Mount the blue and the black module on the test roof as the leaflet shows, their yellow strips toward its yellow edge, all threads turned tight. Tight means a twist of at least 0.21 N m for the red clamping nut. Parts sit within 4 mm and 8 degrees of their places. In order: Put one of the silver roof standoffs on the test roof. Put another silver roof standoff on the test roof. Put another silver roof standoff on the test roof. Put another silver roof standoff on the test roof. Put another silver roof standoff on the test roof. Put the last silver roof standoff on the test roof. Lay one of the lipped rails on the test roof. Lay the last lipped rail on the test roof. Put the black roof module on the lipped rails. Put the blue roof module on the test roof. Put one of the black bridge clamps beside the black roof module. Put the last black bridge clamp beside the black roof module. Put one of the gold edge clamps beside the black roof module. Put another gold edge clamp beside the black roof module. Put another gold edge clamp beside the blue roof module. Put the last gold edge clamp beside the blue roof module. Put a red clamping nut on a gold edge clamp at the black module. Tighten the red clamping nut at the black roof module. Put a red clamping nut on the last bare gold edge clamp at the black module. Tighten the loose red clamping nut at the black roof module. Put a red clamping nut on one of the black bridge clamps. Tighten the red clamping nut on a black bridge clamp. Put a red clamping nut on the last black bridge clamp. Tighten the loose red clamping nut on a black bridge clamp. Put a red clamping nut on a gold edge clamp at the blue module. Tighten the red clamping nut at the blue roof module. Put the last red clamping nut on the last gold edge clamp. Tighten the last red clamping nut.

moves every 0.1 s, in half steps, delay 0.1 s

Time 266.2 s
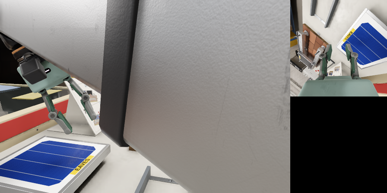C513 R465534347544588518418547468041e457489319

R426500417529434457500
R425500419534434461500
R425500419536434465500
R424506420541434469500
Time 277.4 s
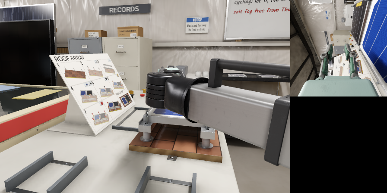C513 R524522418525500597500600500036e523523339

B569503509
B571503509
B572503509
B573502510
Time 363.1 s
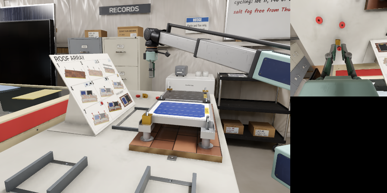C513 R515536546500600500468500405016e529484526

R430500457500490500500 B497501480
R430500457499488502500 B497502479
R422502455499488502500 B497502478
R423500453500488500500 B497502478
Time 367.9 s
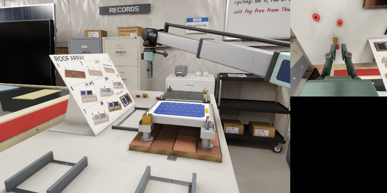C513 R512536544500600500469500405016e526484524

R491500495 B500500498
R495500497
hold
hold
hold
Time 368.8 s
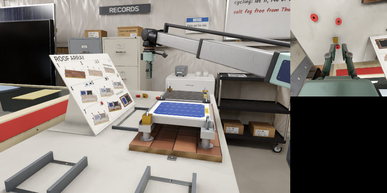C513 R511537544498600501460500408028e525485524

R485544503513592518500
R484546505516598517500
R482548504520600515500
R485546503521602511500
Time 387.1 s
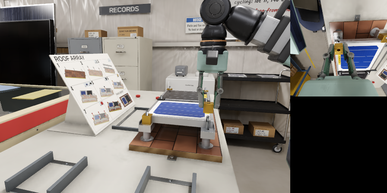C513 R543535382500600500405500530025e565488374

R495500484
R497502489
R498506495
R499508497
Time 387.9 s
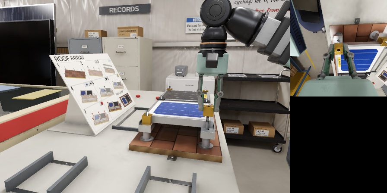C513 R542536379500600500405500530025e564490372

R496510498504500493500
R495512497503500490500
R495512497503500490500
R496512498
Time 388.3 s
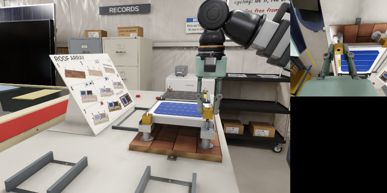C513 R542538379503600501405502530025e562491371

R496512498
R498512499
R498512499
R500510500498500504500
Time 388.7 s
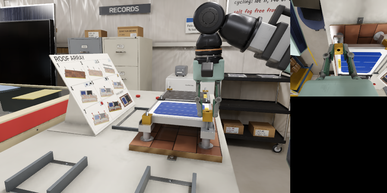C513 R542540379506600502405505530025e560493371

R500508500497500505500
hold
R500508500498498504500
hold
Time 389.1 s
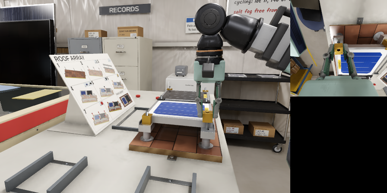C513 R542540379504600501405504530025e561493371

hold
hold
R502502501497500505500
R504496502495500509500
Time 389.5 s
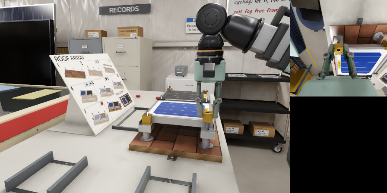C513 R542540379504600501404503529025e562493371

R507492504492500516500
R510492507488500519500
R508494506490500515500
hold
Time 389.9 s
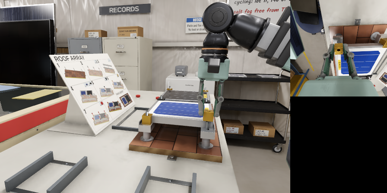C513 R543539380495600496404496529025e566493373

R503502504
R501504503
R501508503
R501510503
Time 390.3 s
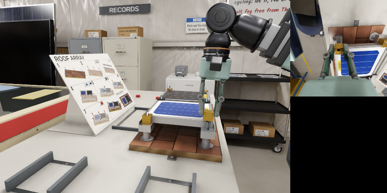C513 R543540380493600494404495529025e569493374

R499510502505502496500
R500510500505502494500
R500508500505500494500
hold
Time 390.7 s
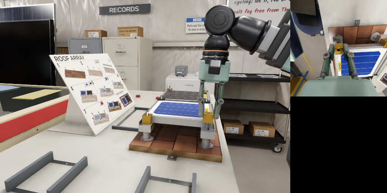C513 R543541380495600496405496530025e568494374

hold
hold
R500504500502500496500
R498508499505500494500
R498514499506500492500
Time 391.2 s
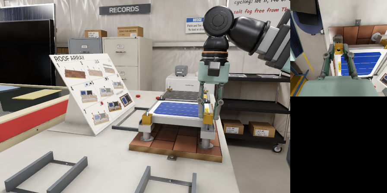C513 R543542379496600497404497529025e567494373

R496518498505500494500
R498520499
R498518499501500498518
R500514500
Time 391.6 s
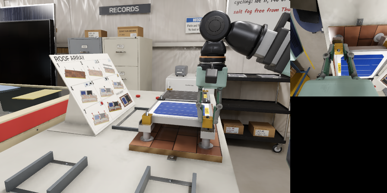C513 R543545379500600500404500529025e565496372

hold
hold
hold
hold
R500478500
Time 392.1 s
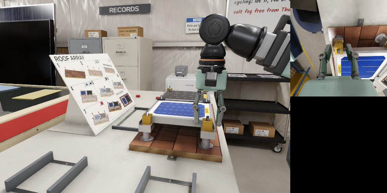C513 R542546379500600500404500529043e565498372

R502458505
R505448530
R510452559
R516468596
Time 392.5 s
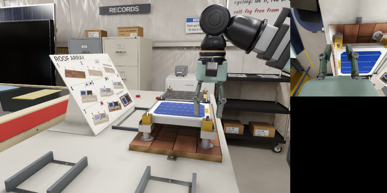C513 R543540382500600500404500529043e565493373

R520482618
R523494634
R525500639
R526500642
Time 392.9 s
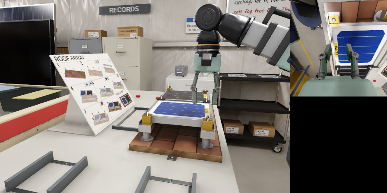C513 R546537401500600499404500529043e566490387

R526500642
R526500642
R523502643
R523502643
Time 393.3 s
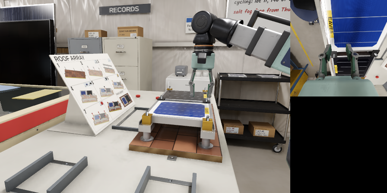C513 R550537424500600499404500529043e568489407

R523500643
R526500642
R526500642
R526500642
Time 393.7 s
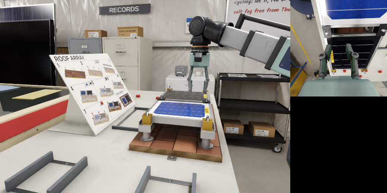C513 R554537448500600499404500529043e570488428

R524500641
R524500641
R524502641
R524502641
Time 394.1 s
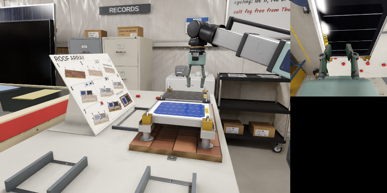C513 R558537471500600499404500529043e572487449

R524504641
R525512639
R524526636
R524542632
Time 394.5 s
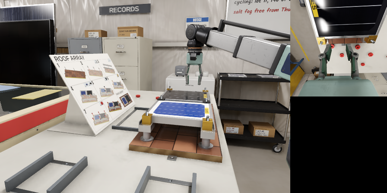C513 R563538494500600499404500529043e574487471

R521558625
R519574616
R519580602
R514568577
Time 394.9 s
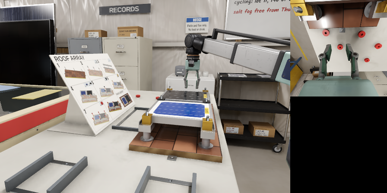C513 R566548515500600499404500529043e576494491

R510550555
R505528530
R502516517
hold
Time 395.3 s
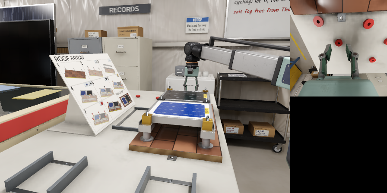C513 R568556524500600499404500529043e578502501

hold
hold
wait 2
R500510500
R500522500
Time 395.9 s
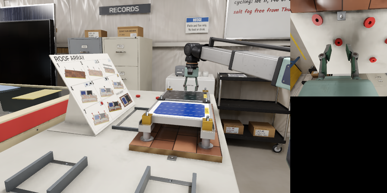C513 R568556524500600500404500529043e578503502

R500538500
R500548500
R500546500
R500538500
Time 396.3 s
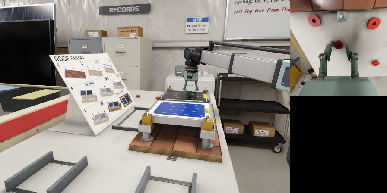C513 R568563524500600500404500529043e578508502

R500522500
hold
hold
R500500500500500500472
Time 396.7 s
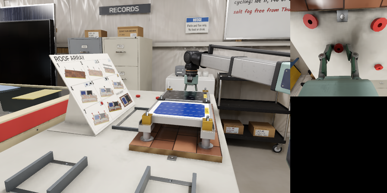C513 R568566524500600500404500529043e578512502

hold
hold
hold
hold
hold
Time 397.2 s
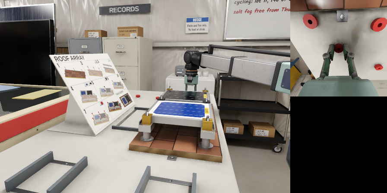C513 R568566524500600500404500529026e578512502

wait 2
R500480500
R500458500500498500500
R496430495500488500500
R491416491500470500500
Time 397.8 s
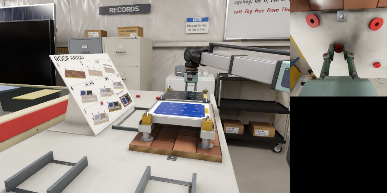C513 R568562524500600500404500528026e578510502

R482424482500438500500
R474442476500410500500
R468458470500390500500
R465462468500380500500
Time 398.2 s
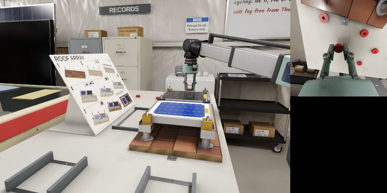C513 R565551522500600500400500492026e576499500

R466464466500376500500
R464466466500374500500
R464466466500372500500
R466466466500372500500
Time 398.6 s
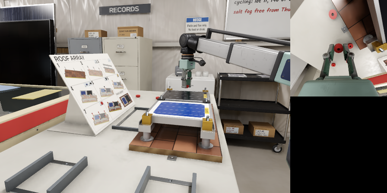C513 R559545516500600500429500429026e571494495

R464468466500372500500
R464470466500374500500
R464474466500374500500
R466480466500374500500
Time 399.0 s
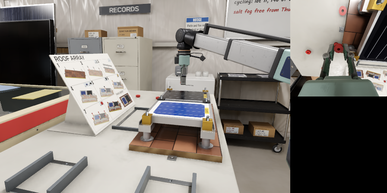C513 R553539510500600500494500400026e565489490

R464486466500372500500
R464492466500372500500
R464498466500372500500
R464500466500372500500
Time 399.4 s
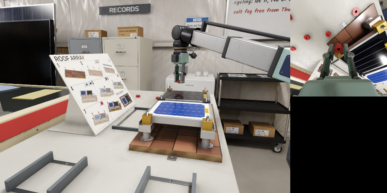C513 R547537505500600500562500422026e560486485

R465502468500374500500
R466502466500374500500
R466502466500376500500
R466502469500382500500
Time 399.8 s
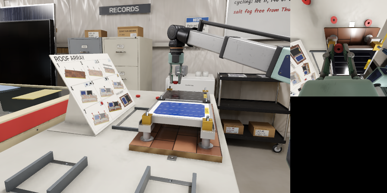C513 R541537499500600500599500483026e555487479

R473502475500406500500
R480502483498432499500
R489500490497460501500
R496500495499478502500
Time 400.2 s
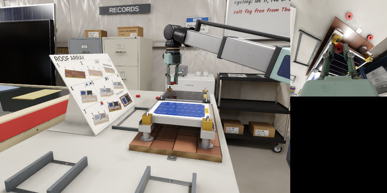C513 R537538495500600500594500534026e551487475

hold
hold
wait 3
R496500507
R493502514
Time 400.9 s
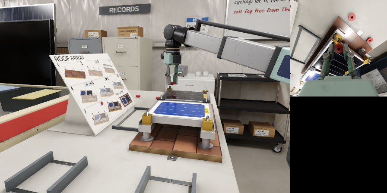C513 R536538495499600500592501540026e551487475

R490502520
R492502520
R494504515
R498508508
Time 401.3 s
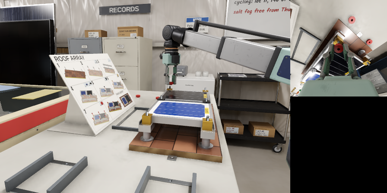C513 R535538497499600500592501540026e550487478

R498510504
R500510500
R500508500
R500510500
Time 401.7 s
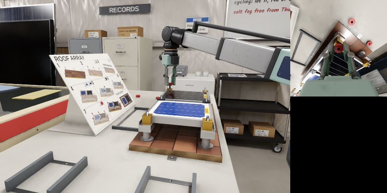C513 R535539498499600500592501540026e549488479

R500510500
R500512500
R500512500
R500510500
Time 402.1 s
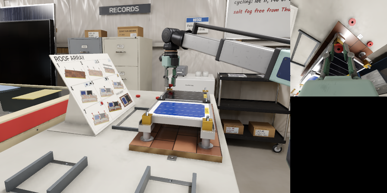C513 R535541498499600500592501540026e549490479

R500508500
hold
hold
R500504500500542500500
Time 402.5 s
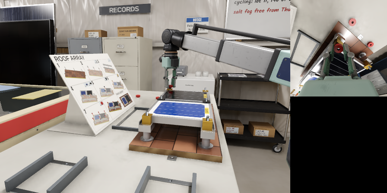C513 R535542498499600500592500540026e549491479

R500504500498586499500
R500504500498620499500
R500504500498632499500
R500504500500636500500
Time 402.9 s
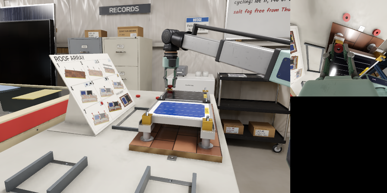C513 R535542498500600500600500495026e549491479

R500504500500638500500
R500504500500638500500
R500504500500638500500
R500504500500638500500
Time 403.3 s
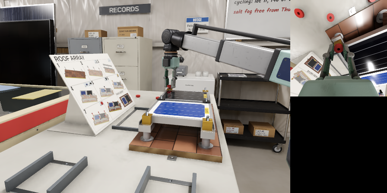C513 R535542498500600500568500427026e549491479

R500504500498638499500
R500504500498638499500
R500504500500638500500
R500502500500638500500
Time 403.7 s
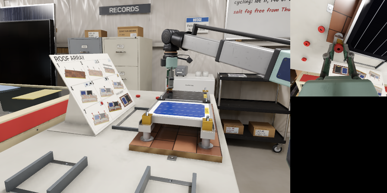C513 R535542498500600500497500400026e549491479

R500502500500638500500
R500502500500638500500
R500502500500638500500
R500502500500638500500
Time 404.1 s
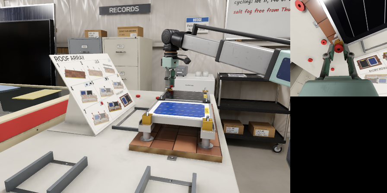C513 R535542498500600500427500432026e549491478

R500502500500638500500
R500502500500636500500
R500502500500636500500
R500502500500636500500
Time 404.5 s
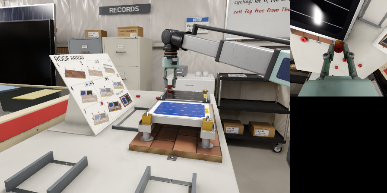C513 R535542498500600500400500503026e549491478

R500502500500636500500
R500502500500638500500
R500502500500638500500
R500502500500638500500
